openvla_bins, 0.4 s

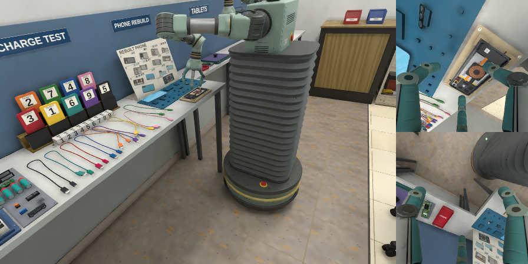R 209 -686 1459, 8 84 54, -54 49 -68, 142, tips 0 -82 147, 71 41 147, -71 41 147. L -35 -283 1273, -13 89 45, 88 -11 47, 91, tips 0 53 147, 46 -27 147, -47 -27 147. Base. Camera 1310, -8 -84 -54

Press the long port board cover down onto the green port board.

128 128 128 128 128 128 255 128 128 128 128 128 128 128 128 128 136 131 141 134 135 116 128 128 127 128 126 130 128 131 130 128 128 128 128
